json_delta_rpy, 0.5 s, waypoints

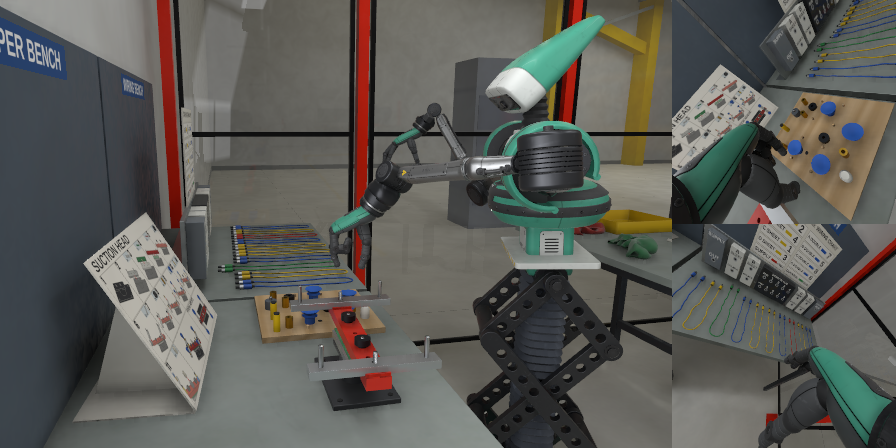R 377 -481 304, 0 -1 -100, 100 0 0, 96, tips 15 -12 123, 21 106 124, 4 106 125, -13 107 122, -28 104 102. L 448 277 151, -2 0 -100, -99 12 2, 26, tips 15 -18 125, 16 -75 126, 6 -43 74, -10 -40 66, -21 -39 59. Base. Camera 279 1348 463, 18 -96 -20, -98 -18 1

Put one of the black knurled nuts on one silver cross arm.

{"right": {"position": {"x": 0.1, "y": -0.1, "z": 0.1}, "rotation": {"roll": 0.1, "pitch": 0.0, "yaw": 0.0}, "thumb": {"thumb_x": -0.1, "thumb_y": 0.0, "thumb_z": 0.0}}, "left": {"position": {"x": 63.7, "y": -77.6, "z": -93.4}, "rotation": {"roll": -0.1, "pitch": -1.0, "yaw": 0.3}, "grip": 0.25, "thumb": {"thumb_x": 0.0, "thumb_y": -1.5, "thumb_z": -0.2}, "index": {"index_x": -1.0, "index_y": 0.6, "index_z": -0.2}, "middle": {"middle_x": 0.0, "middle_y": -0.5, "middle_z": 0.2}, "ring": {"ring_x": -1.0, "ring_y": 0.0, "ring_z": 0.0}, "little": {"little_x": 0.0, "little_y": 0.0, "little_z": 0.8}}, "base": {"forward": -0.2, "left": 0.1, "turn_left": 0.0}}
